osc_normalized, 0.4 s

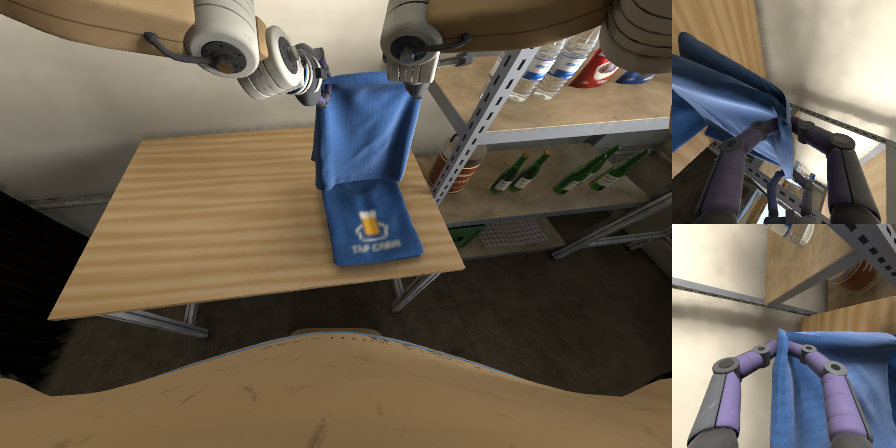R 649 -192 397, 81 -35 -47, -52 -6 -85, 2, tips 0 -11 144, 0 7 144. L 615 20 396, 83 -30 -48, 52 7 85, 2, tips 0 11 144, 0 -8 143. Base. Head 0 57. Camera 89 0 646, 54 0 -84, 0 -100 0

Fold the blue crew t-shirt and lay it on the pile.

[0.174, 0.036, -0.018, 0.007, -0.079, -0.009, 1.00, 0.000, 0.000, 0.000, 0.000, 0.000, 0.000, 0.178, 0.036, -0.016, 0.014, -0.074, -0.012, 1.00, 0.000, 0.000, 0.000, 0.000, 0.000, 0.000, 0.000, 0.000, 0.000, 0.000, 0.000]
